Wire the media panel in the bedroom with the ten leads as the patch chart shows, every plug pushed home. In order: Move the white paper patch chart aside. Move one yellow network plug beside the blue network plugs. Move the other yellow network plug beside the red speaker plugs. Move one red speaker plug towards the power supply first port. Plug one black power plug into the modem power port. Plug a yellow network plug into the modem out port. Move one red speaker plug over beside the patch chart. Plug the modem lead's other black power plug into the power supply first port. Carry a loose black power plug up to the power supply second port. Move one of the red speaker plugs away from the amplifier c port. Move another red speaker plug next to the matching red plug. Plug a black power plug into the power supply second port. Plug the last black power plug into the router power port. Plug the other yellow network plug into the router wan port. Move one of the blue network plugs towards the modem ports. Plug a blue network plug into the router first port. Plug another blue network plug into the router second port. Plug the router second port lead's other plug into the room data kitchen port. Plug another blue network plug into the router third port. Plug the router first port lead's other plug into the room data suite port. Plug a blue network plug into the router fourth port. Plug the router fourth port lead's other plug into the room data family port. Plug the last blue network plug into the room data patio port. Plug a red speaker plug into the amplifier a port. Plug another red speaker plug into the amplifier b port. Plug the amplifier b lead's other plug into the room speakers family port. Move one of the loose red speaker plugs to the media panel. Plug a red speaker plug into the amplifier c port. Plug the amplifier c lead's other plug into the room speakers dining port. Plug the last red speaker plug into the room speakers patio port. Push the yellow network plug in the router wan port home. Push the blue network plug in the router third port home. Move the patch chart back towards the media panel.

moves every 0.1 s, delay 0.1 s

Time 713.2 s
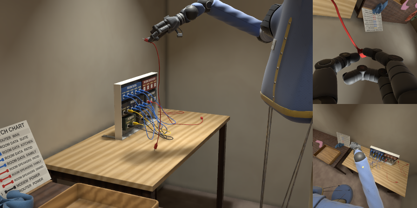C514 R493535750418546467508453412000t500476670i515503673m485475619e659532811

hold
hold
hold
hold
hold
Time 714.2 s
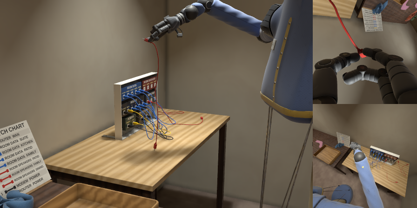C514 R493535750418546467508453412000t500476670i515503673m485475619e659532811

hold
hold
hold
hold
hold
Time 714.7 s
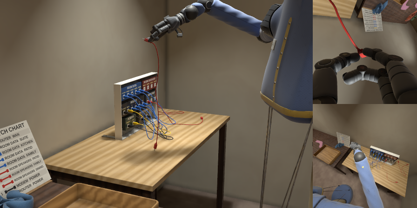C514 R493535750418546467508453412000t500476670i515503673m485475619e659532811

hold
hold
hold
R503500500
R512500504500499500500
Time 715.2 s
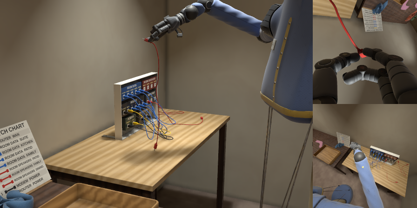C514 R493535750418546467508453412000t500476670i515503673m485475619e660532811

R523501509500497499500
R535501515500496499500e533518490
R542502521500496500500e538522486
R543502527500497500500e540522484
R539502532500499499500e538518484
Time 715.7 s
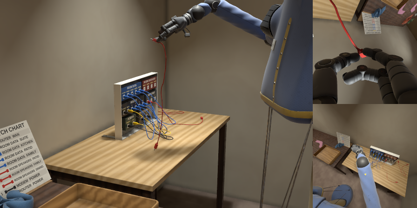C514 R508536758419547463512453413000t500476670i515503673m485475619e676541805

R534502536500503499500e535516484
R531502538500506499500e533514484
R528501541500508499500e530511485
R526501542500509499500e527509486
R524501542501511500500e525507486
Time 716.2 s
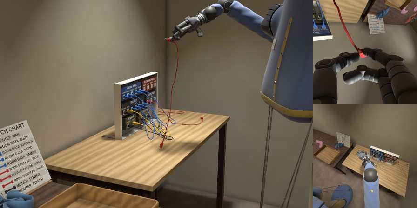C514 R523536777417547469506452412000t500476670i515503673m485475619e690547799

R524501542501514500500e524507486
R523501540501518500500e524507485
R521501536500521500500e521507486
R517501529500523500500e518504488
R513501523501524500500e512501492
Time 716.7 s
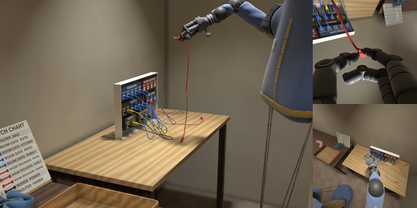C514 R536537799412547492482452414000t500476670i515503673m485475619e703551791

R509501519501524500500e505496497
R508501517501524500500e503493500
R507501516500524500500e499488504
R507501516500524500500e494483508
R507501516501524500500e488477512
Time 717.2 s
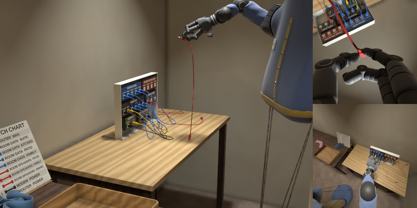C514 R542538812417547529448452429000t500476670i515503673m485475619e707549789

R506501515501525500500e483471517
R505502514500525500500e476464521
R503502512500523500500e471461523
R501502507501517499500
R500501503501510499500
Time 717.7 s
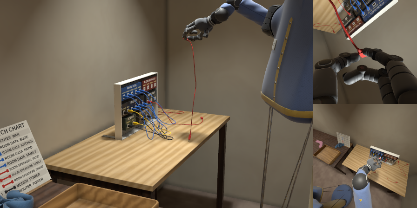C514 R547538822437547562423452458000t500476670i515503673m485475619e696531799

R500500501501507500500
R502500500500506500500
R501501500500506499500
R500501501500506499500e488482507
R500501501500506500500e493475504
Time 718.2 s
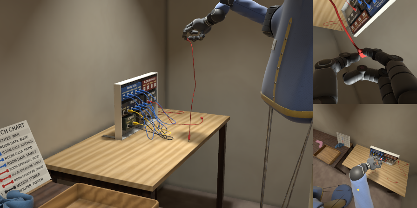C514 R547539824445548568418453467000t500476670i515503673m485475619e690525802

R501501501500506500500e496468503
R501501500500505500500e497465503
R501500500501505500500e496465501
R501500500501505500500e496467500
R501501500500505500500e493467500
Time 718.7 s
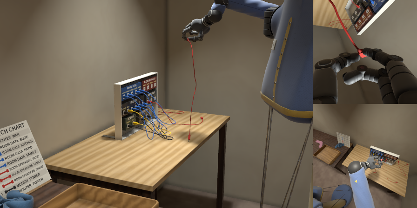C514 R548539826452547574415453475000t500476670i515503673m485475619e685505805

R501502500500505500500e494468499
R501501501500505500500e494466498
R501501501500505499500e494467498
R501501500500504500500e492467496
R502501500500504500500e492470496
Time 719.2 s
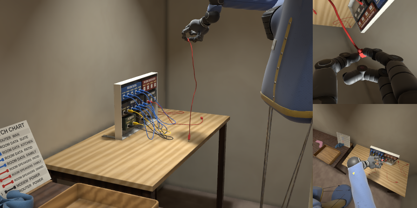C514 R548539827458547578413453482000t500476670i515503673m485475619e680490804

R502500501500505500500e491468496
R501501501500505500500e489469496
R501502500500505500500e488468495
R502501500500505500500e487467493
R502501501500505500500e486467492
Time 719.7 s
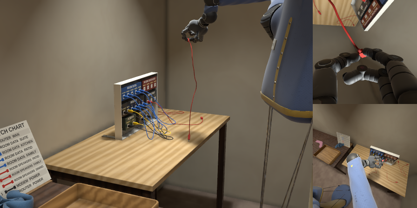C514 R549540829465547581412453489000t500476670i515503673m485475619e672473803

R502500501500505500500e485469492
R502501501500505500500e484470492
R502501500500505500500e483471492
R502501501500505500500e483473491
R502501501500505500500e483476491
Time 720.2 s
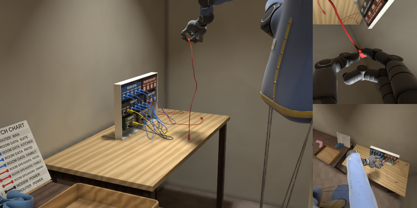C514 R550540831473547584412453498000t500476670i515503673m485475619e659453798

R502501501500505500500e483478492
R503502504499506500500e480479491
R505507509499509499500e474479492
R506510512499511499500e469480492
R506512514499510500500e471482492
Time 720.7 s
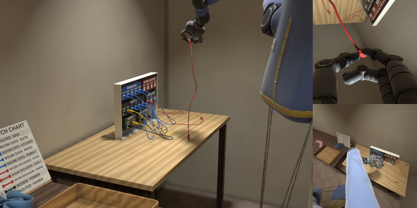C514 R551542834484548586412454510000t500476670i515503673m485475619e644440793

R508522520497505500500e487481489
R511532527495499499500e503481487
R513536531495494499500e523496495
R513536531495492500500e538513505
R512538530494491500500e542521510
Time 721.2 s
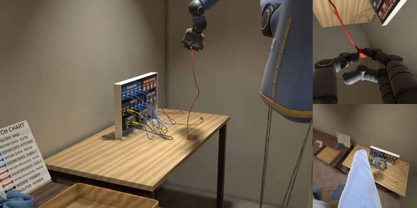C514 R555554846488552585412456515000t500476670i515503673m485475619e641434788

R510538530493491500500e537519508
R509538529494491500500
R509538529494491499500
R507539528494490499500
R505540527494488499500
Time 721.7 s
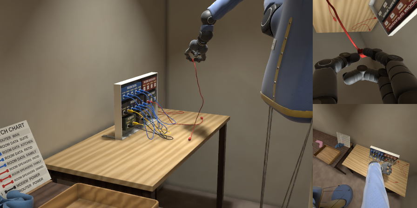C514 R560577865477561576409459506000t500476670i515503673m485475619e657444793

R500543524495486499500
R495544520495484499500
R487545514496482498500
R481544509497481497500
R475543502497479497500
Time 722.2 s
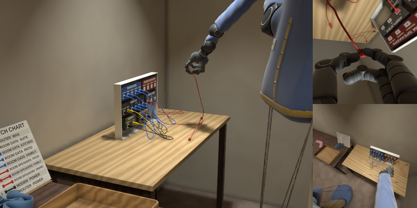C514 R557597876463568564409461488000t500476670i515503673m485475619e657454798

R472542498497478497500
R470540495498478497500
R469539495499478497500
R468538495499479498500
R466537496498480498500
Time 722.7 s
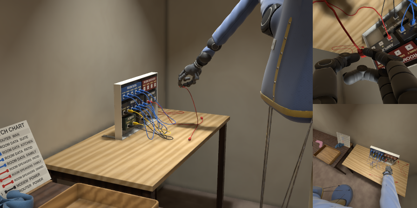C514 R542619876448573544416466457000t500476670i515503673m485475619e648469806

R462530501498482498500
R458522507499486498500
R455510512500491499500
R455503516
R459506518
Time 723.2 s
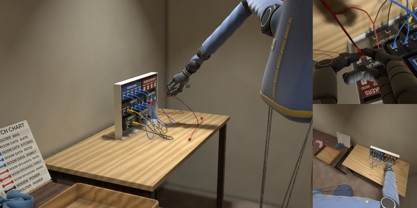C514 R521633878441576526430468436000t500476670i515503673m485475619e637489812

R465516516
R476525511
R486527506
R494521502
R498513500
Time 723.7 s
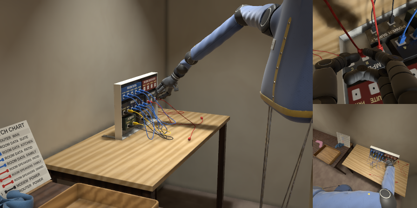C514 R504642886441576525431468435000t500476670i515503673m485475619e629509814

R500506499
hold
hold
R501500499
hold
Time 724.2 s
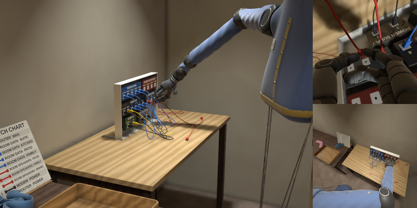C514 R503645886440576526431468435000t500476670i515503673m485475619e627512814

hold
R501499500
hold
hold
R501499499
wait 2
R499498500504500499500
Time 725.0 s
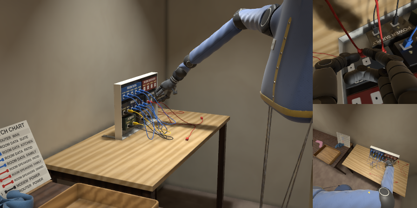C514 R503645887440576526431468435000t500476670i515503673m485475619e627513814

R497497501508501499500
R496496500509501499500
R497496500509501499500
R498496501508501499500
R499497501506501499500
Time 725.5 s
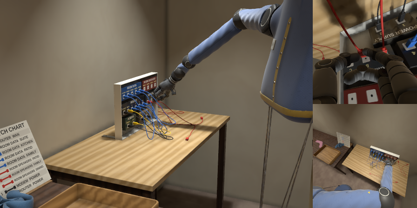C514 R501644888443573538429479433000t500476670i515503673m485475619e627513814

hold
hold
hold
R499500498502501500500
R498500499503501499500
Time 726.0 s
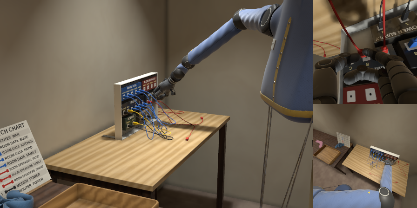C514 R501644889443572541428482433000t500476670i515503673m485475619e627513814

R498501499
R499500500501500500500
R499500500
R498500501
hold
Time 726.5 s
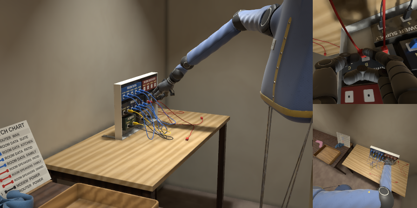C514 R500644889444571542428483432000t500476670i515503673m485475619e626515814

hold
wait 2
R499498500
hold
R498498501500500500500
hold
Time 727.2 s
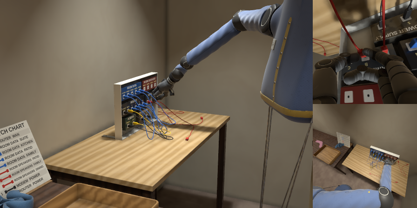C514 R499644889444572542428484432000t500476670i515503673m485475619e626515814

hold
hold
R498498501500500499500
R497498501
R498498501501500501500
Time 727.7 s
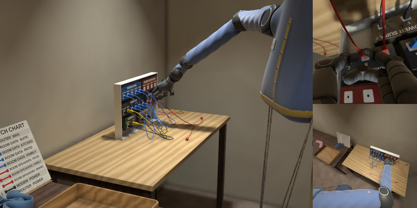C514 R499644889445572542428484433000t500476670i515503673m485475619e626515814

R499499500502500503500
R500499500502500504500
R500498500502500504500
R500499501501500503500
hold
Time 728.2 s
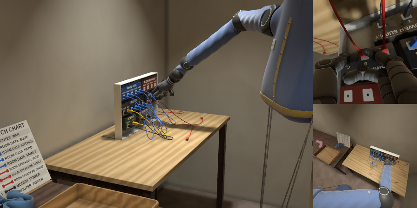C514 R499644889443569543428483432000t500476670i515503673m485475619e626515814

hold
R497498501
R495498501
R493498502
R493498503
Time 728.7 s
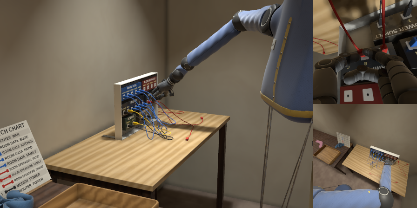C514 R498644889442569543429483432000t500476670i515503673m485475619e626515814

R493499504
R494501504501500501500
R494501505
R494501506
hold
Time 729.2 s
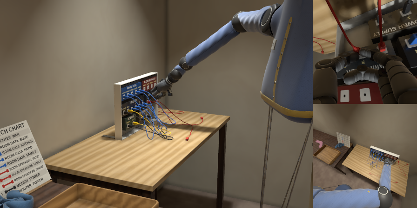C514 R496643889442569543429483432000t500475672i515496666m485475619e624518814

R496501505t500495499
Rt500492496
R498501505t500486496
Rt500488496
Rt500496496
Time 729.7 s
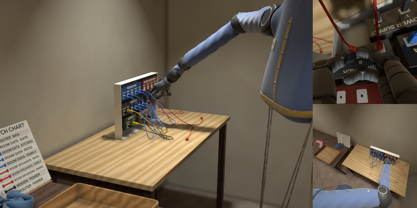C514 R493643889442569543429482432000t500466669i515489662m485475619e624519814

Rt500508497
R504500506t500511501
R504499506t500509503
Rt500515501
Rt500521497
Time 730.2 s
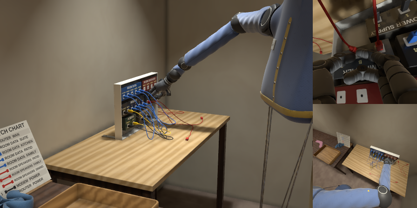C514 R494643889442569543429482433000t500467669i515489663m485475619e624518814

Rt500525493
R502500506
Rt500517493
Rt500511494
Rt500487500i500509508
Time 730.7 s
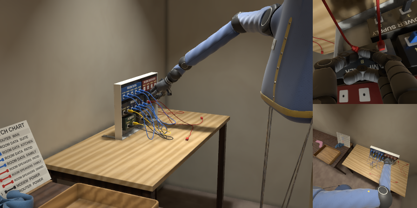C514 R495643890442569543428482433000t500473672i515493664m485475619e625518814

Rt500468503i500520511
Rt500470502i500524512
Ri500526509
Rt500500499i500517507
Rt500507499i500512506
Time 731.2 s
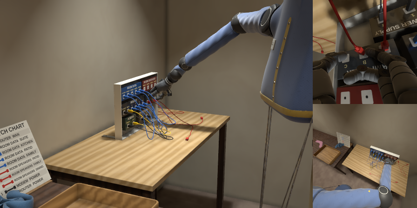C514 R495644891442569544429483432027t500443674i515511674m485475619e624518814

Rt500508500i500507505
Rt500505500i500503505
Rt500503500i500501504
Ri500503504
Ri500508505
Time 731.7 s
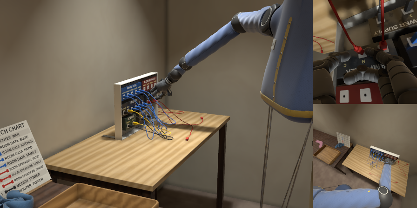C514 R495643890442569543429483432016t500452673i515507677m485475619e624518814

Ri500513506
Ri500519506
Ri500523506
R500499499i500523505
R503498497i500522504
R505497495i500521504
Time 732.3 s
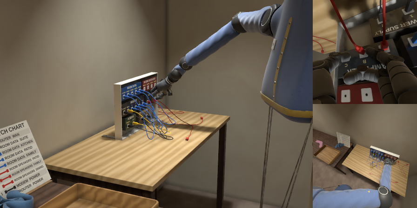C514 R496643891442569543429483432018t500452673i515512678m485475619e625517814

R506497494i500515502
Ri500504501
Ri500497500
R501500497i500497500
hold
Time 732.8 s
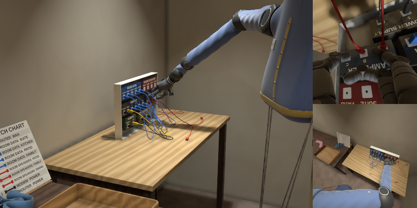C514 R497642889441568544429482432024t500452673i515524680m485475619e626515814

Ri500502499
Ri500491498
hold
hold
Rt500502499
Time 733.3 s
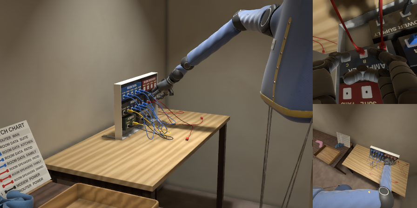C514 R498642889441568544429482432019t500452673i515514678m485475619e626515814

hold
Rt500502499
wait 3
R502501500494498504500
R503502501489497508500
R505502502487496509500
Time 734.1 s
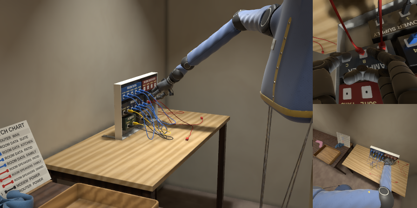C514 R498642889440568541430479432016t500455672i515513678m485475619e626514814

R504502502486496509500
R504501502486497509500
R503500501485498508500
R503500502485499508500
R503500502485500508500
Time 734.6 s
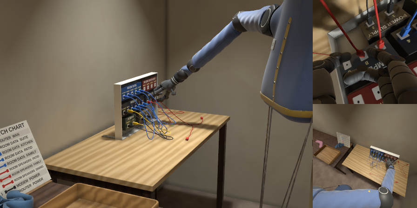C514 R498643890428566521438452437016t500455672i515513678m485475619e626517814

R503501501485500508500
R503501502485500508500
R502501502485500508500
R502501502486500508500
R502500501488500507500
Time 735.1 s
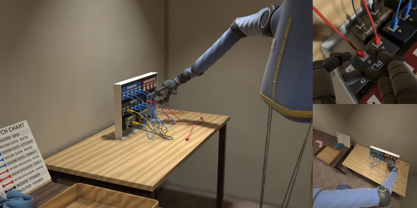C514 R499644891419559503446429454016t500455672i515513678m485475619e624526813

R502501500491500505500
R501500499496500503500
hold
hold
R501499499
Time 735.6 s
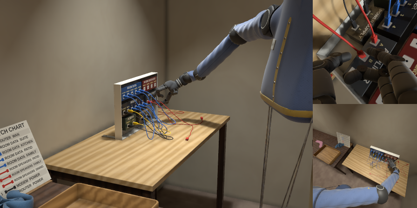C514 R499644891416553496452420464016t500455672i515513678m485475619e622534812

R501499499
R499499498502499499500
R497499497504499498500
R498498497504500498500
hold
hold
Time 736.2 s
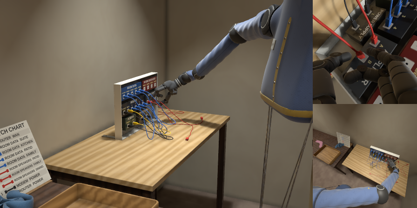C514 R498644891417555497450423460016t500455672i515513678m485475619e622532813

hold
R501500499i500489494
Rt500521498i500480489
Ri500481489
Ri500485489
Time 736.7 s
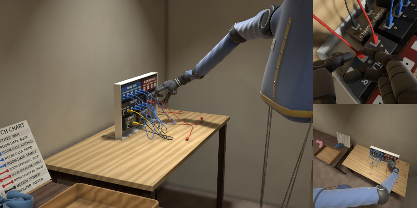C514 R498644891417555497450423460000t500465671i515501672m485475619e622532813

Rt500509497i500483487
Rt500511495i500479484
Rt500512494i500479484
Rt500512495
hold
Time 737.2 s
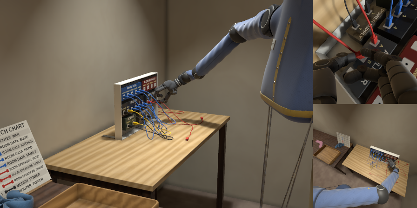C514 R498644891417555497450423460000t500470670i515498669m485475619e622532813

hold
R500499498499504498500
R499499497499508496500
R499498496506506494500
R499499496513502493500
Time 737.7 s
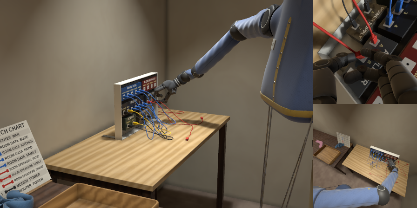C514 R497644891419558503445425464000t500470670i515498669m485475619e623529813

R499499496516500492500
R500500496517500491500
R500499496517500491500
R500500496517500491500
R500499496516500491500
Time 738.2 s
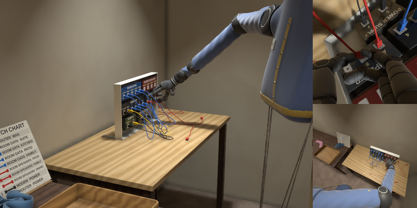C514 R497644890427565522436447445000t500470670i515498669m485475619e625519814

R500500496515500492500
R501500497512500494500
R501500497508501496500
R501499498504501498500
hold
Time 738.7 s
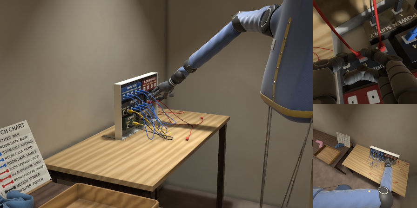C514 R497645889435567536431466436000t500470670i515498669m485475619e626517814

hold
Rt500508498
Rt500519496
hold
hold
hold
